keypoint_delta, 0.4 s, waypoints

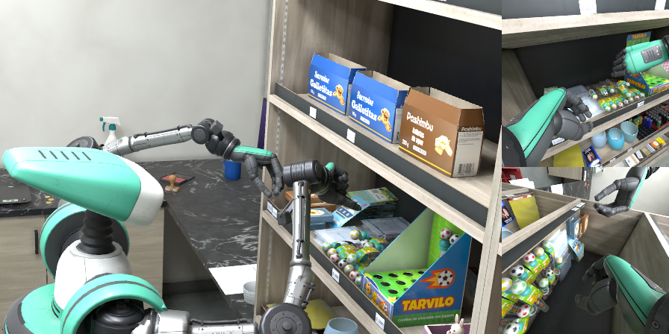R 255 592 1654, 84 49 25, -30 2 95, 18, tips 15 24 124, 15 70 125, 7 43 74, -10 40 66, -21 39 60. L 85 621 1790, 37 81 -46, -93 30 -22, 5, tips 15 -37 125, 21 -57 125, 4 -57 125, -13 -57 122, -28 -60 109. Base. Camera 745, 2 30 95, 100 -5 0

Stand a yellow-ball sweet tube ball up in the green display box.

R519541585480528504476528503t500500500i500500500m500500499r500500500l500500500 L500500500496501499504499501t500500500i500500500m500500500r500500500l500500500
